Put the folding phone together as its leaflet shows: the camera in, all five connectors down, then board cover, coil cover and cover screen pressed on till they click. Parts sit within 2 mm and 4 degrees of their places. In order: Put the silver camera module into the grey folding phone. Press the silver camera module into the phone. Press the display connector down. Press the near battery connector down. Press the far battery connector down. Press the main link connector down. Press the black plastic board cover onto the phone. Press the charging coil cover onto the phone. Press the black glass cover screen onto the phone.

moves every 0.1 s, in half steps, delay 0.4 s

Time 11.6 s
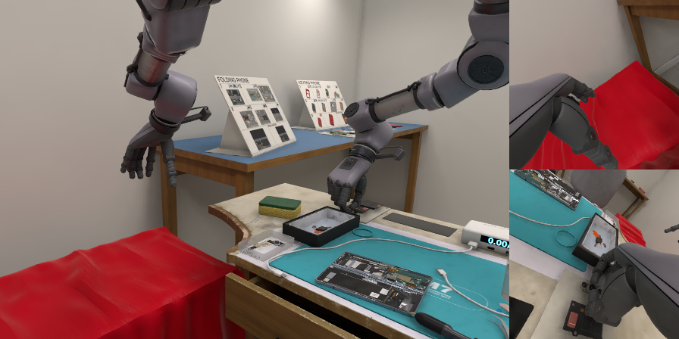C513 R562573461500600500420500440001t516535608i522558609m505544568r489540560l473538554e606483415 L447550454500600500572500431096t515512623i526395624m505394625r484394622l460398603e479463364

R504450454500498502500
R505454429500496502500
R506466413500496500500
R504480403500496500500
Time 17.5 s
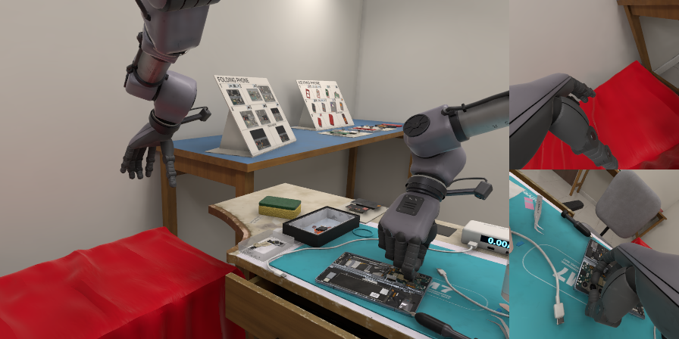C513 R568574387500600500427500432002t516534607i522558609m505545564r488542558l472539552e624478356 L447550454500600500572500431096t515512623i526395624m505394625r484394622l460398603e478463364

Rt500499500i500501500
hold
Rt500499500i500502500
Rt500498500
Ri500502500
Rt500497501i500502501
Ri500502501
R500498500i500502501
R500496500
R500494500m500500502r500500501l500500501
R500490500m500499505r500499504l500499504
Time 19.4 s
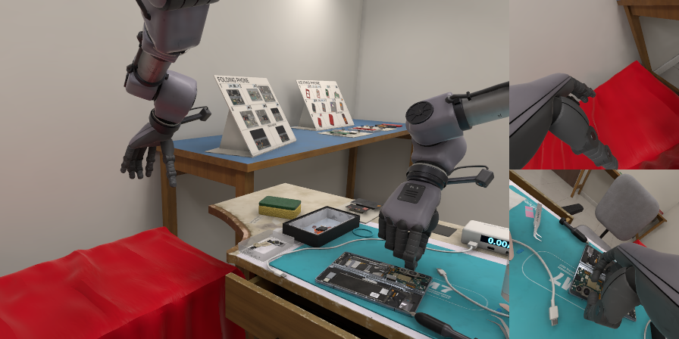C513 R568568387500600500429500430007t515530608i522562609m505544572r489540564l473538558e626476355 L447550454500600500572500431096t515512623i526395624m505394625r484394622l460398603e478463364

hold
hold
Ri500501501
Rt512507503i501510506m500500505r500500501
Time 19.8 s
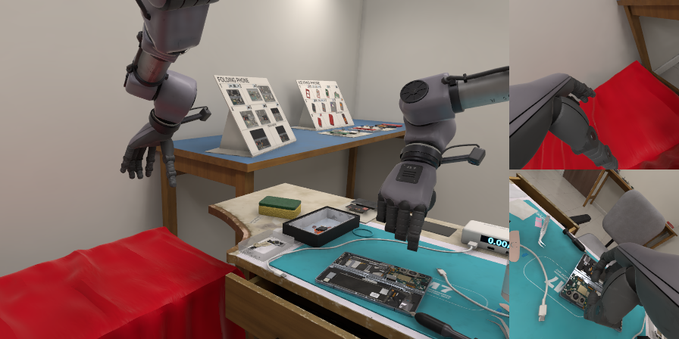C513 R566561387500600500439500421007t515530608i522562609m505543574r489540566l473538560e626475355 L447550454500600500572500431096t515512623i526395624m505394625r484394622l460398603e478463364

Rt533521501i503535510m500511532r500499516l500499506
Rt545539490i506560501m500554551r499525548l499507528
Rt535551474i507566481m500597528r494577547l492544543
Rt506554466m500596492r492597516l484579522
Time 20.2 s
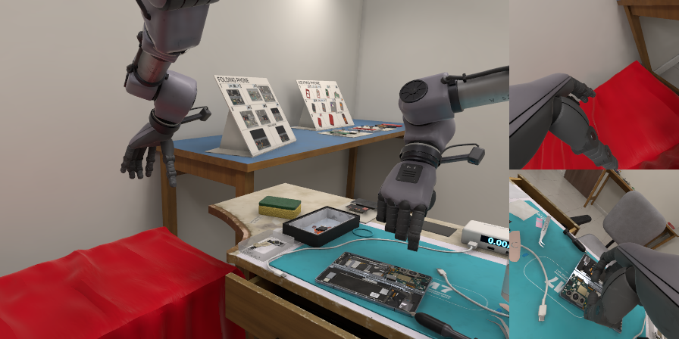C513 R566561387500600500439500421007t516531608i522563610m505543574r489540566l473538560e626476355 L447550454500600500572500431096t515512623i526395624m505394625r484394622l460398603e478463364

Rt494535475i502519485r493578482l485570499
Rt491515490i500503497m500511492r497527486
Rt495501500i499489511m500491507r499505495l498510492
Rt496487508i495460527m500456520r503475515l501497502
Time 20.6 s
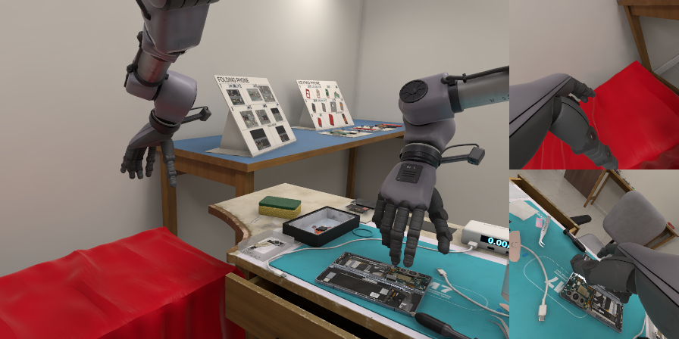C513 R566561387500600500439500421034t568576594i529632607m505618625r485589622l469562601e626476355 L447550454500600500572500431096t515512623i526395624m505394625r484394622l460398603e478463364

Rt489473511i493430527m500414501r506432512l508462514
Rt478460508i493426514m500411464r508408477l515428495
Rt470457498i495443499m500444454r505431451l514432470
Rt477471495i498473496r501473454l507462460
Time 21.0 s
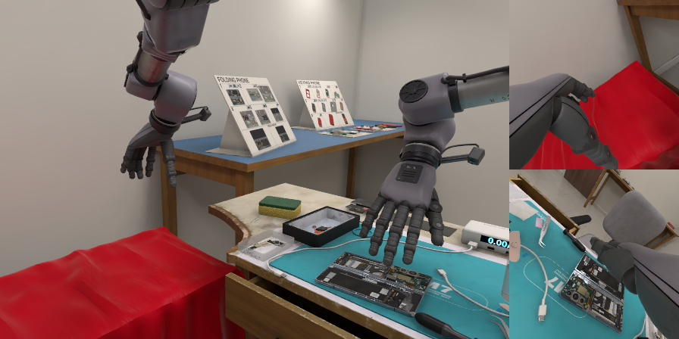C513 R566561387500600500439500421023t558600578i529634606m505642613r481637605l457617590e626476355 L447550454500600500572500431096t515512623i526395624m505394625r484394622l460398603e478463364

Rt486485495m500497491
Rt493496495i500499500m500499494r500500493
R500502500t494499496i500499500m500500495r500500497l500500495
R502510502l500501496
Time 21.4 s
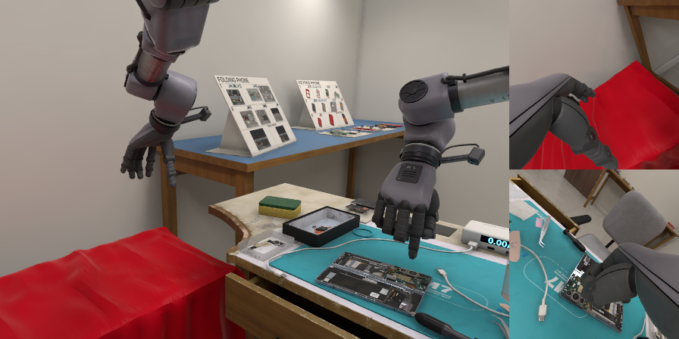C513 R566561387500600500439500421000t532555586i521551626m505545583r489540579l473541578e626476355 L447550454500600500572500431096t515512623i526395624m505394625r484394622l460398603e478463364

R502520502t499499499
R503522503t499500499
R502518502t499500499
R502520502
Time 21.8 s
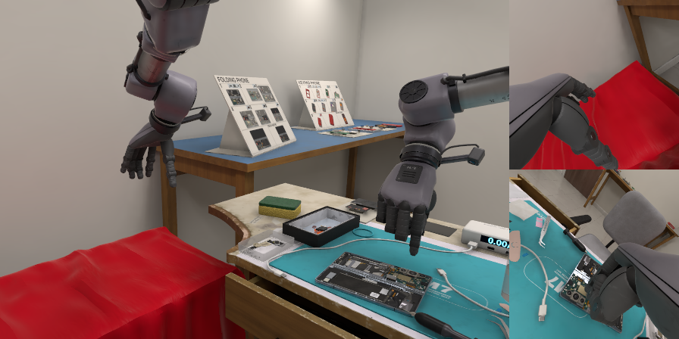C513 R566561387500600500439500421000t523545582i520548625m505543575r489540566l473537562e626476355 L447550454500600500572500431096t515512623i526395624m505394625r484394622l460398603e478463364

R500524502
R500520500
R500516500
R500514500
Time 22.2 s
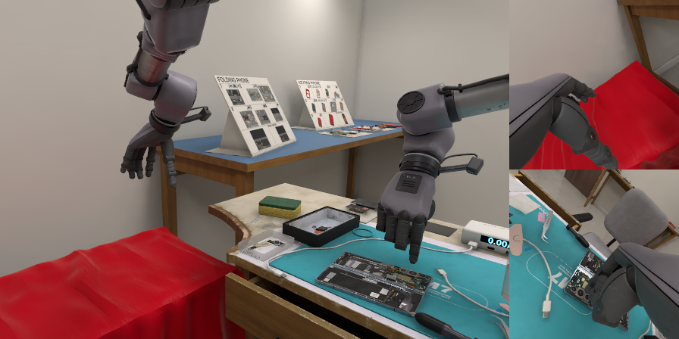C513 R567566387500600500439500421000t521544581i520546624m505543575r489540566l473538560e624477356 L447550454500600500572500431096t515512623i526395624m505394625r484394622l460398603e478463364

R500512500
R500514500
R502516502
R502516502i500503501
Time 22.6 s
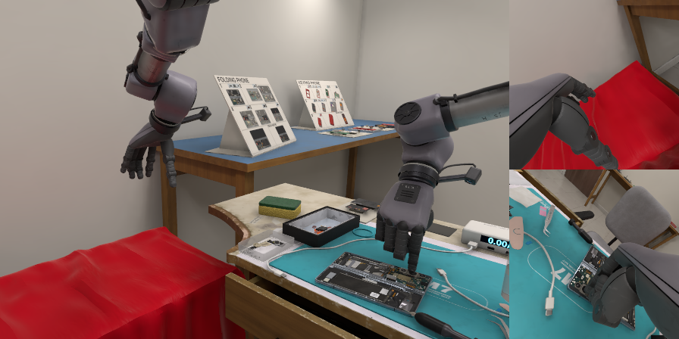C513 R567570387499600500439500421000t521544580i520546624m505543575r489540566l473538560e622479357 L447550454500600500572500431096t515512623i526395624m505394625r484394622l460398603e478463364

Ri500503501
R503516503500500500500
Ri501507502
hold
R503514503i501508503
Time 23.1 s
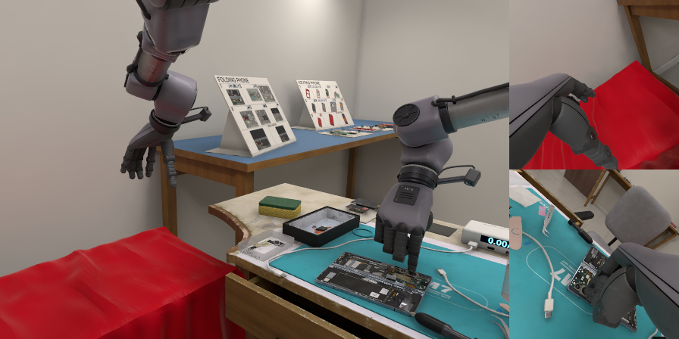C513 R567570387500600500439499421000t521544580i520543623m505543575r489540566l473538560e622479357 L447550454500600500572500431096t515512623i526395624m505394625r484394622l460398603e478463364

R502502502
R502488500i501506502
R496480489i501506502
R491478478i500499500
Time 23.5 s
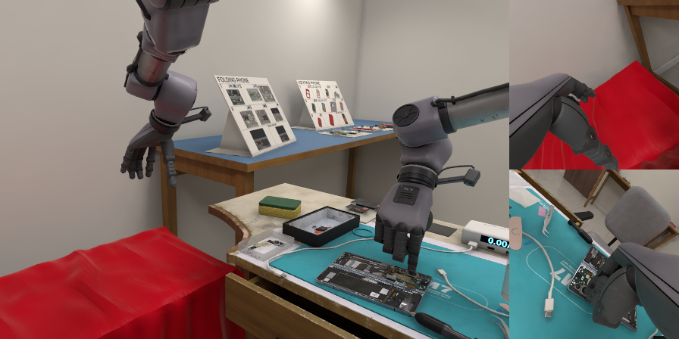C513 R567570387500600499439499421000t521543580i520544623m505543575r489540566l473538560e622479357 L447550454500600500572500431096t515512623i526395624m505394625r484394622l460398603e478463364

R482486461i500498499
R477496454i500496499
R479506463
R487510477
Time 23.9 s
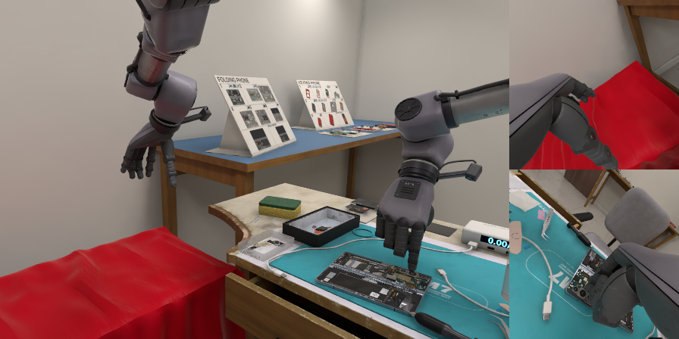C513 R566567386500600500439499421000t521544580i521551626m505543575r489540566l473538560e623478356 L447550454500600500572500431096t515512623i526395624m505394625r484394622l460398603e478463364

R494508491
hold
hold
hold
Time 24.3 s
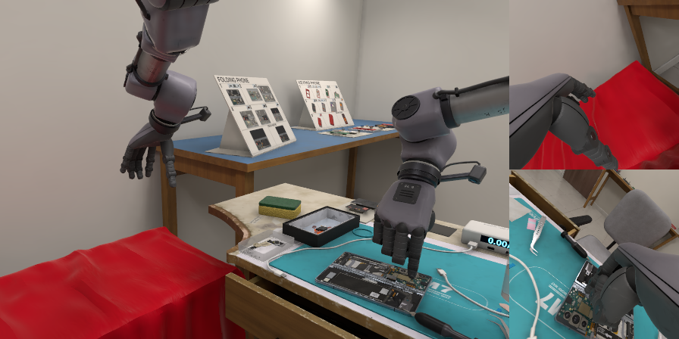C513 R562567377500600500439499421000t521544580i520547624m505543575r489540566l473538560e616477346 L447550453500600500572500431096t515512623i526395624m505394625r484394622l460398603e478463364

hold
R502506502
R503512505
R508512510
R510508512
R508504510
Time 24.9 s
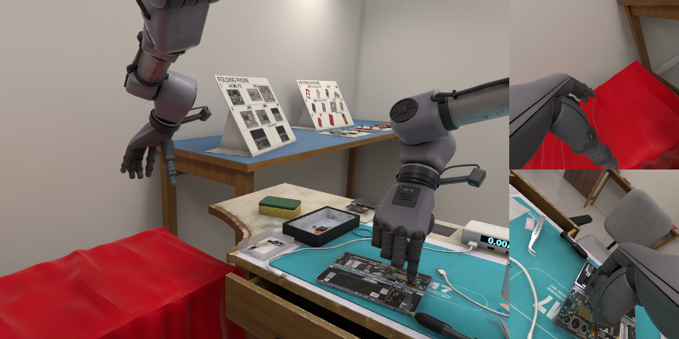C513 R562567377500600500439499421000t521544580i520547624m505543575r489540566l473538560e615478344 L447550454500600500572500431096t515512623i526395624m505394625r484394622l460398603e478463364

R505504505
R502508502
R500512500
R502512500
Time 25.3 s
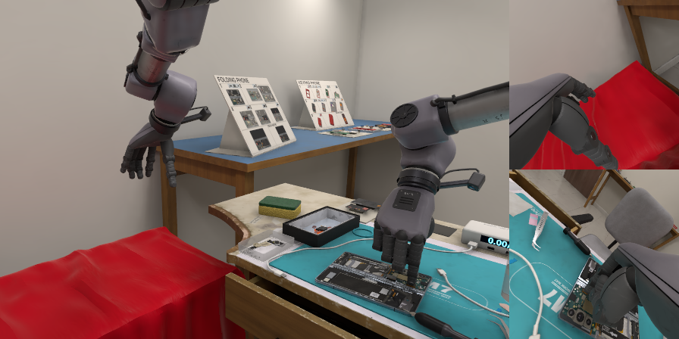C513 R563570379500600500439499421000t521544580i520547624m505543575r489540566l473538560e616478347 L447550454500600500572500431096t515512623i526395624m505394625r484394622l460398603e478463364

R502510502502500498500
R502498502i500503501
R498488500
R475484493
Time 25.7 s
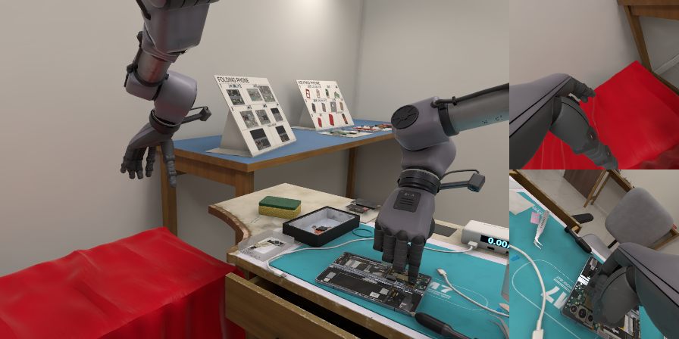C513 R563570379500600499439499421000t521544580i520546624m505543575r489540566l473538560e616479348 L447550453500600500572500431096t515512623i526395624m505394625r484394622l460398603e478463364

R450488485
R436490482i500499500
R442492485
R468500489
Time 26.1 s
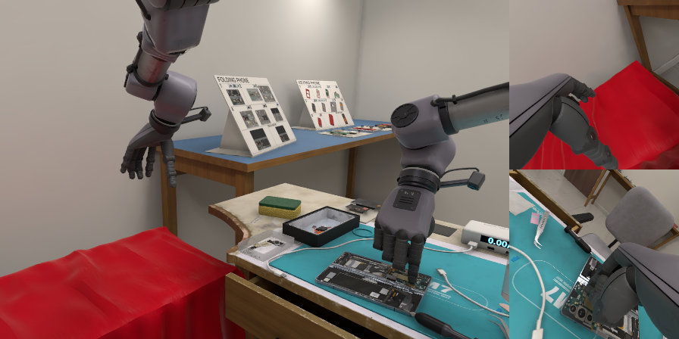C513 R563569379500600500439500421000t521544580i520548625m505543575r489540566l473538560e616478347 L447550454500600500572500431096t515512623i526395624m505394625r484394622l460398603e478463364

R493506492
R512508492
R517508489
R515510487
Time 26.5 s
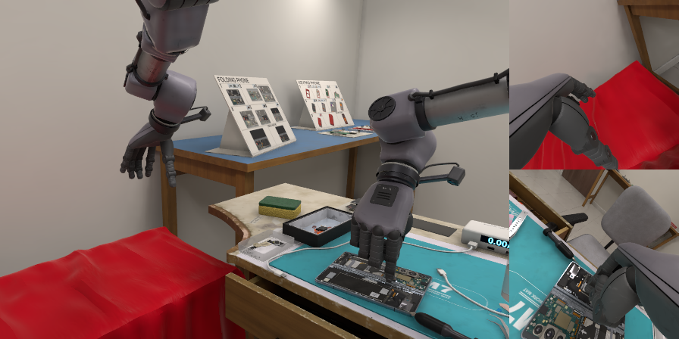C513 R552567376500600500439500421000t521544580i520547625m505543575r489540566l473538560e604480340 L447550454500600500572500431096t515512623i526395624m505394625r484394622l460398603e478463364

R513512488
R509514494
R505514497
R502510500
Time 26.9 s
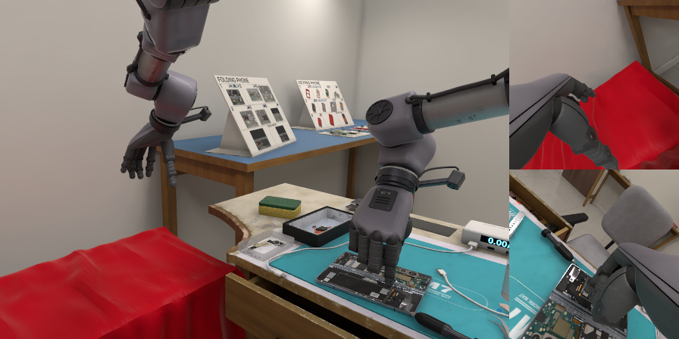C513 R552568374500600500439500421000t521544580i520547624m505543575r489540566l473538560e603480339 L447550454500600500572500431096t515512623i526395624m505394625r484394622l460398603e478463364

Ri500502501
R502498502
R501488504i500503501
R504486519
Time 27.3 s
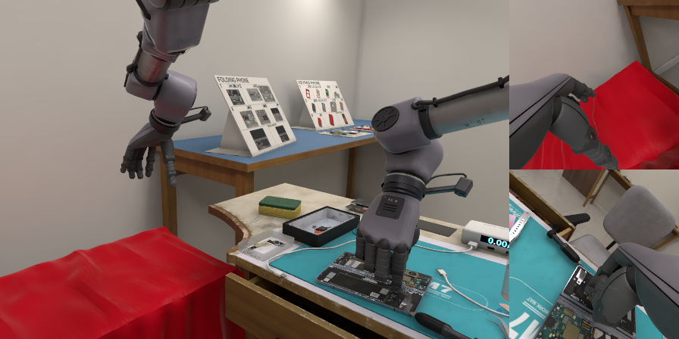C513 R554570372500600500439500421000t521544580i520545624m505543575r489540566l473538560e604479339 L447550454500600500572500431096t515512623i526395624m505394625r484394622l460398603e478463364

R507490536
R509492545i500499500
R507494542
R504502528
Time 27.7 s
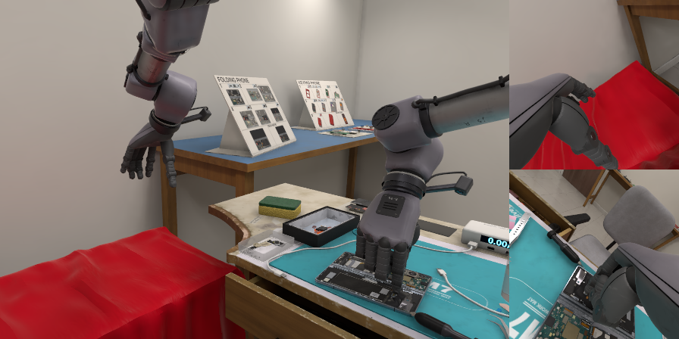C513 R554569373500600500439500421000t521544580i520547625m505543575r489540566l473538560e605479339 L447550454500600500572500431096t515512623i526395624m505394625r484394622l460398603e478463364

R504510511
R507512508
R510510512
R510506512
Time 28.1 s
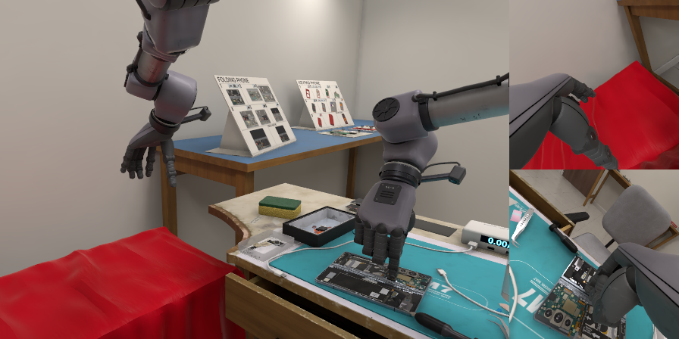C513 R556567381500600500439500421000t521544580i520547625m505543575r489540566l473538560e610481346 L447550454500600500572500431096t515512623i526395624m505394625r484394622l460398603e478463364

R505504507
R502508502
R500512500
hold
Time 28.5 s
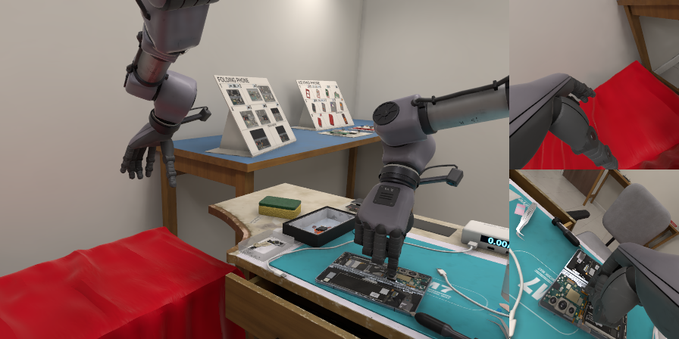C513 R557569384500600500439500421000t521544580i520546624m505543575r489540566l473538560e611482350 L447550454500600500572500431096t515512623i526395624m505394625r484394622l460398603e478463364

hold
R502498502i500503501
R501488504
R501482515
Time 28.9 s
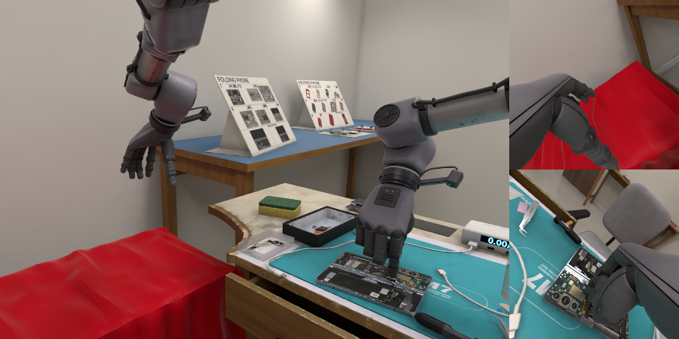C513 R558570384500600500439500421000t521544580i520545624m505543575r489540566l473538560e612482352 L447550454500600500572500431096t515512623i526395624m505394625r484394622l460398603e478463364

R502482529
R505484536
R505486536
R502492519
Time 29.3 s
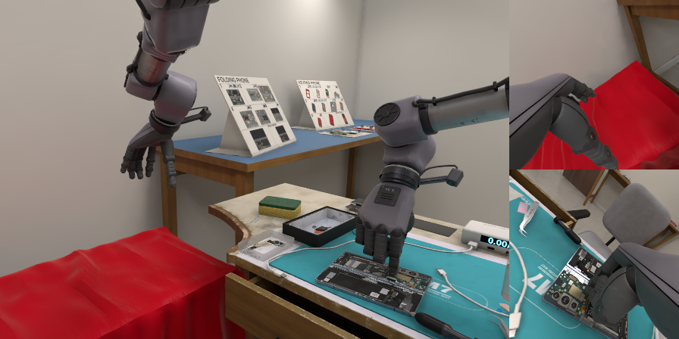C513 R558569385500600500439500421000t521544580i520546624m505543575r489540566l473538560e612482351 L447550454500600500572500431096t515512623i526395624m505394625r484394622l460398603e478463364

hold
R500500498
R500500500
R502504500
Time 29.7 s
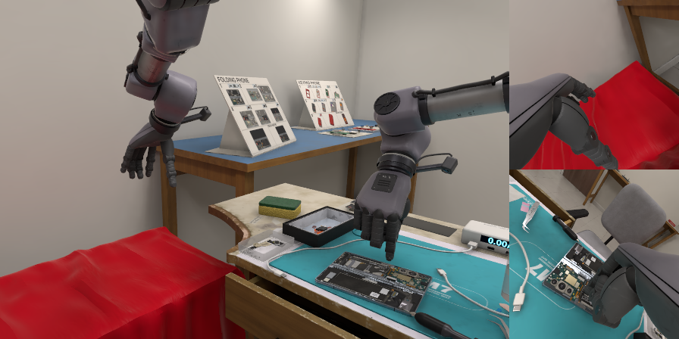C513 R559566392500600500439500421000t521544580i520546624m505543575r489540566l473538560e616483358 L447550454500600500572500431096t515512623i526395624m505394625r484394622l460398603e478463364

R508524493
R513542488
R508532491
R502510500i500502501
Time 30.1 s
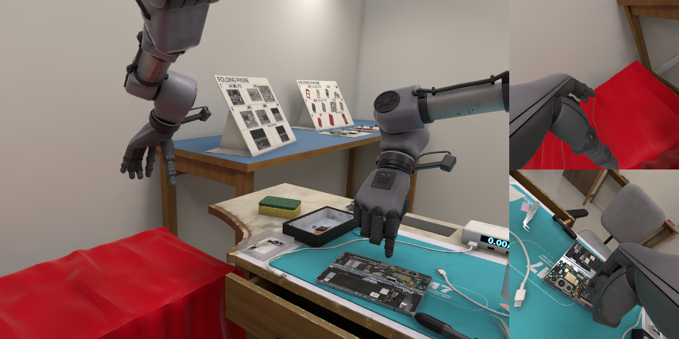C513 R559565393500600500439500421000t521544580i520546624m505543575r489540566l473538560e617483359 L447550454500600500572500431096t515512623i526395624m505394625r484394622l460398603e478463364

R497492505i500502501
R494478509i500502501
R499498504i500502501
R507526495
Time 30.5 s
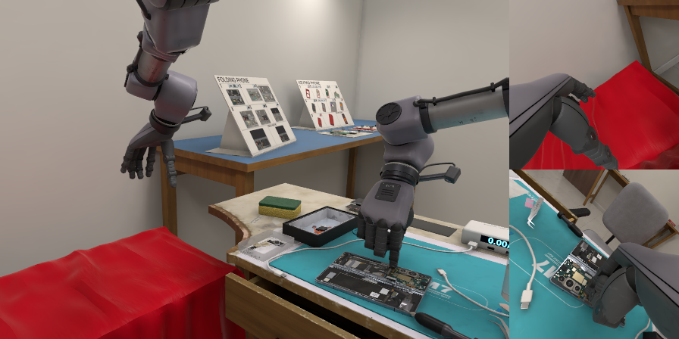C513 R560570391500600500439500421000t521544580i520544623m505543575r489540566l473538560e616483358 L447550453500600500572500431096t515512623i526395624m505394625r484394622l460398603e478463364

R506524493i500501500
R502506498
R497490503500500500500i500502501
R492478507
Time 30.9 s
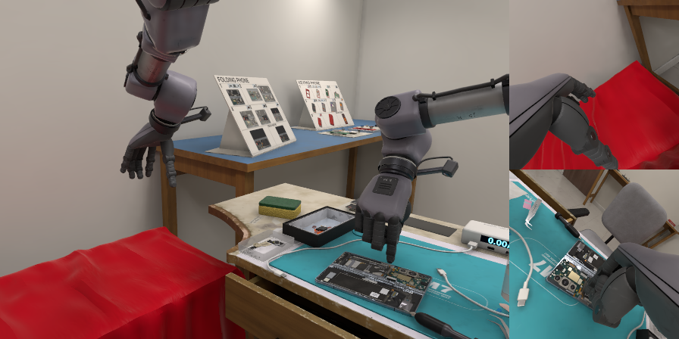C513 R560568392500600500439500421000t521544580i520546624m505543575r489540566l473538560e616483359 L447550454500600500572500431096t515512623i526395624m505394625r484394622l460398603e478463364

R495498505i500502501
R502524500
R502522498
hold
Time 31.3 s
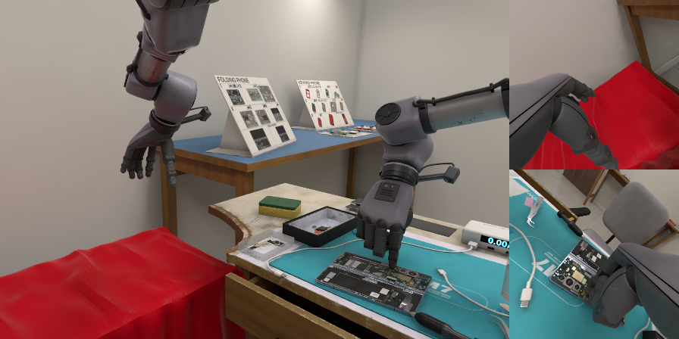C513 R560570391500600500439500421000t521544580i520545624m505543575r489540566l473538560e616483359 L447550454500600500572500431096t515512623i526395624m505394625r484394622l460398603e478463364

R502500500i500503501
R502486500
R490472500i500503501
R480466500i500501501
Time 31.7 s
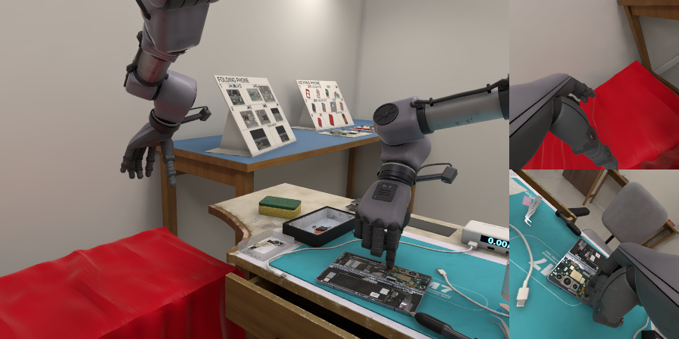C513 R559570392500600499439499421000t521544580i520545624m505543575r489540566l473538560e615483359 L447550454500600500572500431096t515512623i526395624m505394625r484394622l460398603e478463364

R474466498
R476468499
R484478499
Ri500499500
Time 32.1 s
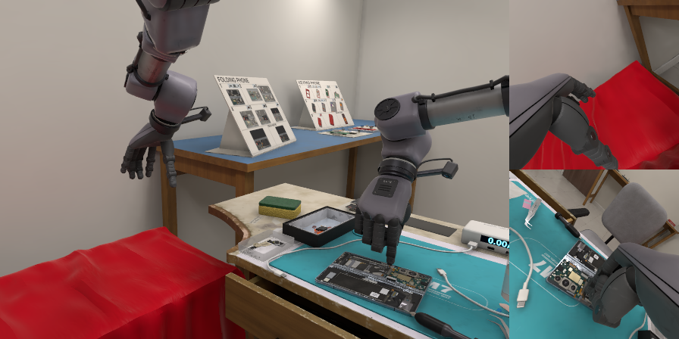C513 R559567392500600500439500421000t521544580i520546624m505543575r489540566l473538560e616483358 L447550454500600500572500431096t515512623i526395624m505394625r484394622l460398603e478463364

hold
Ri500499500
Ri500501500
Rt500500508i501509503
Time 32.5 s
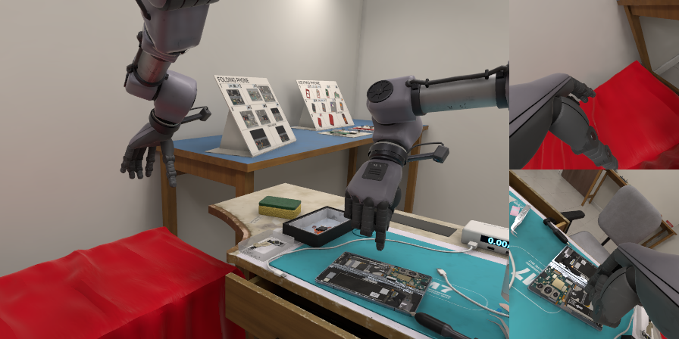C513 R554561391500600500439500421000t521544580i520547624m505543575r489540566l473538560e613483355 L447550454500600500572500431096t515512623i526395624m505394625r484394622l460398603e478463364

Rt498492529i503528505
Rt495468542i504545503
Rt495449533i505548498
Rt496455514i503535495
Rt499473500
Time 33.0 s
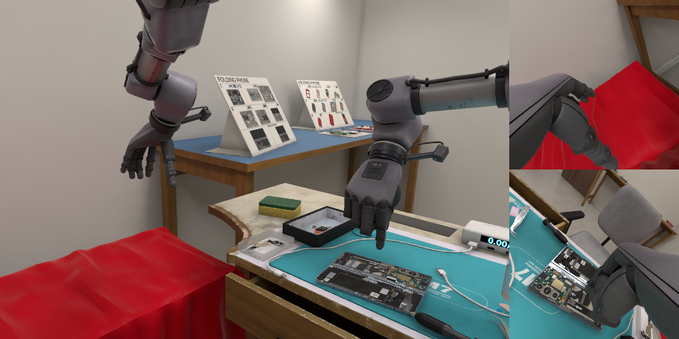C513 R554561391500600500439500421000t521544582i520548625m505543575r489540566l473538560e613483355 L447550454500600500572500431096t515512623i526395624m505394625r484394622l460398603e478463364

Rt500489498
hold
Rt500502501i500501500
R503496515500502500500t500507501i500498500
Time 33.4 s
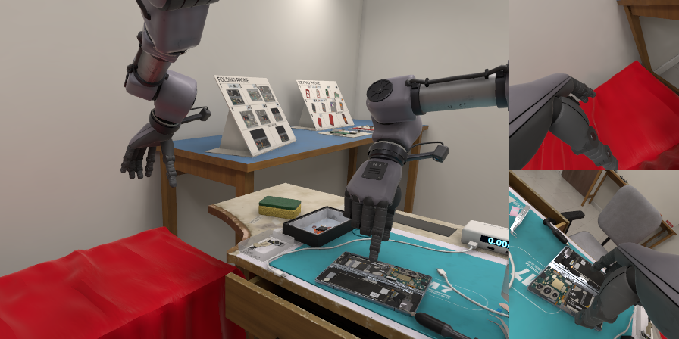C513 R554561391500600500439500421057t516499625i525599627m505543575r489540566l473538560e613483355 L447550454500600500572500431096t515512623i526395624m505394625r484394622l460398603e478463364

R507492534500504500500t499511501i499494500
R512490558500506500500t499512501i499491500
R515488571500508500500i499491500
R518490578500508500500i499490500
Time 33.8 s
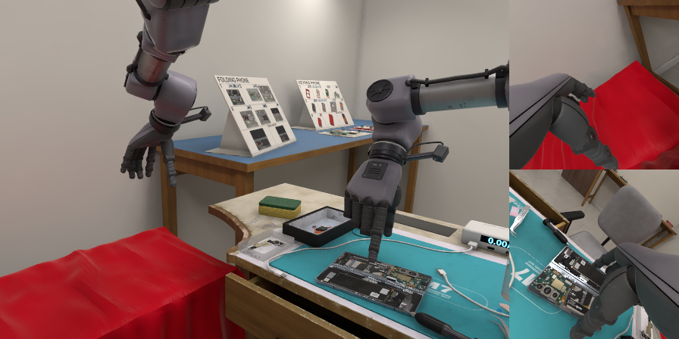C513 R554561391500600500439500421069t515489623i526602626m505543575r489540566l473538560e613483355 L447550454500600500572500431096t515512623i526395624m505394625r484394622l460398603e478463364

R518494579500508500500t500502498i499490500
R517496581500508502500t500505499i499489500
R517498581500508502500t500509500i499490500
R517500581502508500500t500510500i499489500
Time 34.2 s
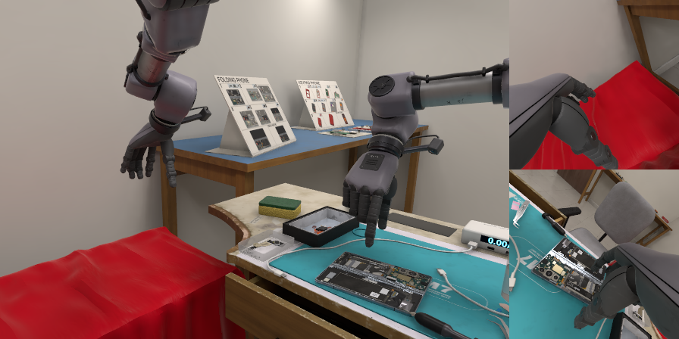C513 R556559402500600500435500424050t515503626i525592626m505543575r489540566l473538560e620483368 L447550454500600500572500431096t515512623i526395624m505394625r484394622l460398603e478463364

R517500581502508500500t500510500i499489500
R518500579500508500500t500508500
R518500579500508500500t500508500i499494500
R516502579500508500500t500509500i499496500
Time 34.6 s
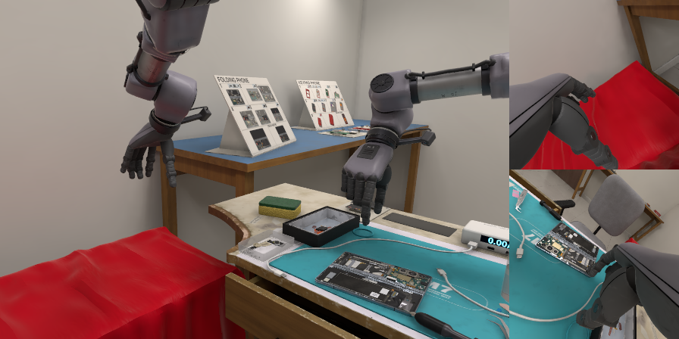C513 R560558420500600499431499428038t515508625i523579626m505543575r489540566l473538560e627479388 L447550454500600500572500431096t515512623i526395624m505394625r484394622l460398603e478463364

R516504579500508500500t501500499i500497499
R518506579502508500500t500504499i499493498m500500498r500500499l500500498
R518510579502506500500t500502500i500499500m500500499r500499500l500500499
R515516573500506500500t500504500r500500501
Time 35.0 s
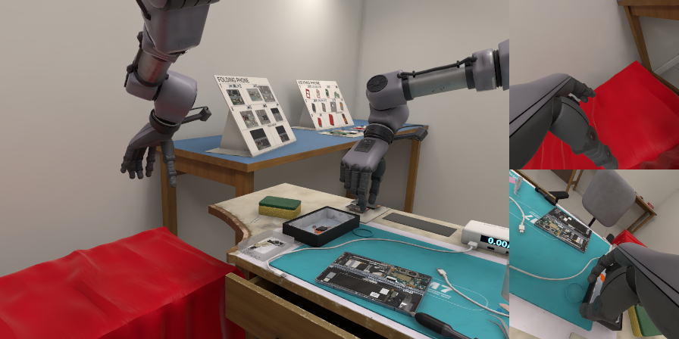C513 R564558438500600500427500432021t515519625i522568626m505543575r489540566l473538560e628475403 L447550454500600500572500431096t515512623i526395624m505394625r484394622l460398603e478463364

R512520566500508500500t500504501m500500501r500500501l500500501
R511520552500506498500t500503499i500498499r500501500
R507516532500504498500t500507499i499493498m500500497r500500497l500500498
R503510517502504500500t500501500i500501500m500501500r500500499l500500501
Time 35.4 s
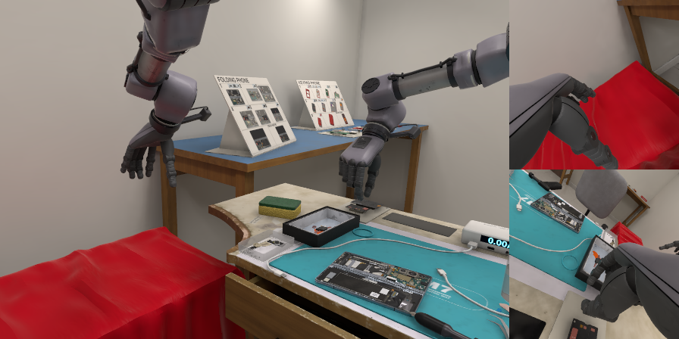C513 R567559456499600500423499436013t515524624i522562625m505543573r489540566l473538559e624474414 L447550454500600500572500431096t515512623i526395624m505394625r484394622l460398603e478463364

Rm500500501r500500501l500500501
hold
Rr500500501
hold
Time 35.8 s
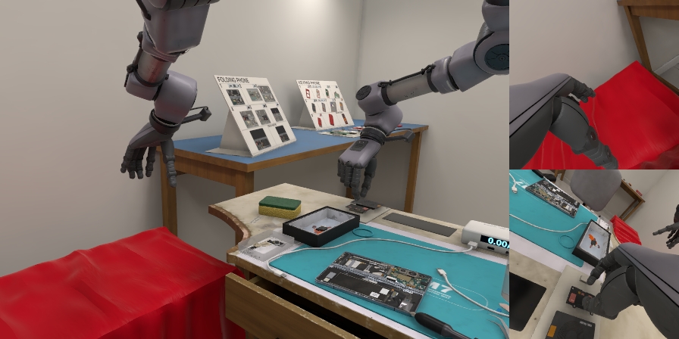C513 R570563467500600499420499440008t515529624i522561625m505543573r489540566l473538559e615476421 L447550454500600500572500431096t515512623i526395624m505394625r484394622l460398603e479463364

R500508500500500498500
R500524500
R498528498
R500522498
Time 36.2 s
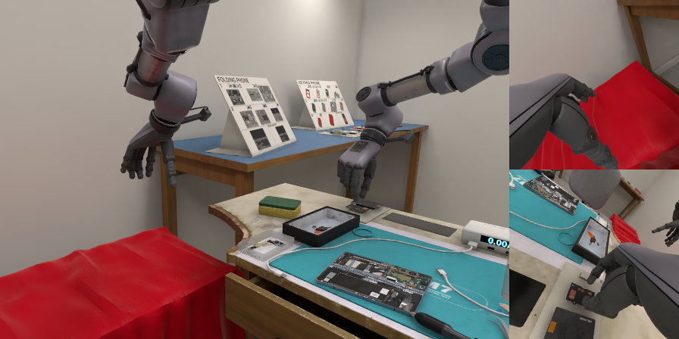C513 R570564468499600500419499441010t515529624i522564625m505543574r489540566l473538560e615476421 L447550454500600500572500431096t515512623i526395624m505394625r484394622l460398603e478463364

R502514500
R500508500
hold
hold
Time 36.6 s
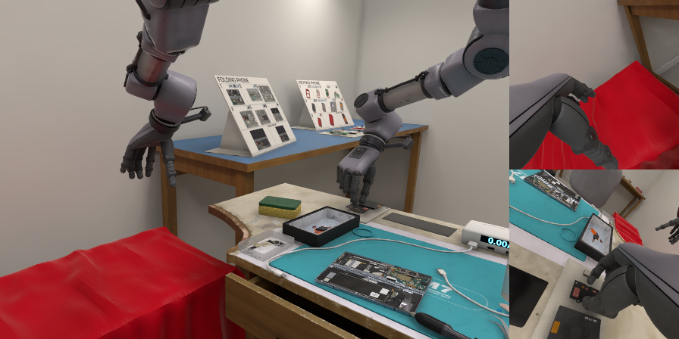C513 R570568468500600500419500441010t515529624i522564625m505543574r489540566l473538560e612478421 L447550454500600500572500431096t515512623i526395624m505394625r484394622l460398603e478463364

R500502500t500501500i500501500
Rt500504500i500497500
Rt500505500i500496500
Rt500505500
Rt500506500i500495500
R500502500i499494500
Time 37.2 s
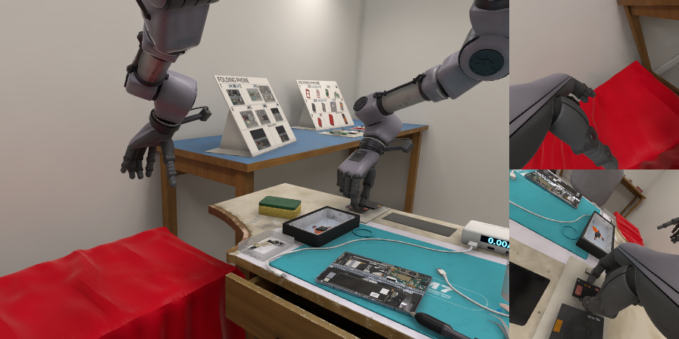C513 R570570468500600500419500441010t515529624i522564625m505543574r489540566l473538560e610479421 L447550454500600500572500431096t515512623i526395624m505394625r484394622l460398603e478463364

Rt500502499i500498499
Rt501506498i500495498m500500499r500500499l500500499
Rt501510497i499492497m500500497r500500497l500500497
hold
